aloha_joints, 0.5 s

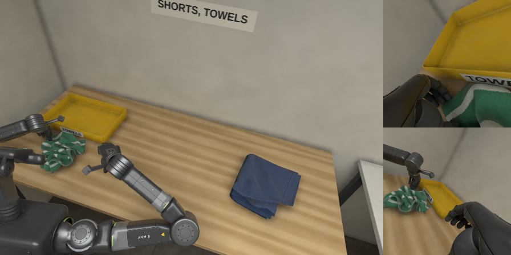R joints 120 81 -59 140 101 -63 42, 394 -176 182, 19 34 -92, 83 45 34, 69, tips 15 4 125, 21 89 125, 4 89 125, -13 89 122, -27 90 109. L joints 107 40 -79 100 54 -102 88, 620 224 19, 0 0 -100, -81 -59 0, 36, tips 15 -22 124, 21 -73 125, 4 -73 125, -13 -73 122, -27 -75 109. Torso joints 104. Base. Camera -210 -544 1010, 72 2 -69, 10 -99 8
[1.863, 0.706, -1.383, 1.741, 0.935, -1.773, 1.538, 0.37, 0.015, -0.022, 0.124, 0.021, -0.073, 0.125, 0.004, -0.073, 0.125, -0.013, -0.073, 0.122, -0.027, -0.075, 0.109, 2.095, 1.413, -1.023, 2.437, 1.758, -1.101, 0.734, 0.72, 0.015, 0.004, 0.125, 0.021, 0.089, 0.125, 0.004, 0.089, 0.125, -0.013, 0.089, 0.122, -0.027, 0.090, 0.109, 0.104, 0.000, 0.000, 0.000]

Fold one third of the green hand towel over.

[1.851, 0.707, -1.387, 1.739, 0.925, -1.764, 1.541, 0.31, 0.015, -0.027, 0.124, 0.021, -0.069, 0.125, 0.004, -0.072, 0.125, -0.013, -0.067, 0.122, -0.027, -0.069, 0.109, 2.094, 1.412, -1.024, 2.436, 1.756, -1.100, 0.734, 0.72, 0.015, 0.004, 0.125, 0.021, 0.089, 0.125, 0.004, 0.089, 0.125, -0.013, 0.090, 0.122, -0.027, 0.091, 0.109, 0.104, 0.000, 0.000, 0.000]
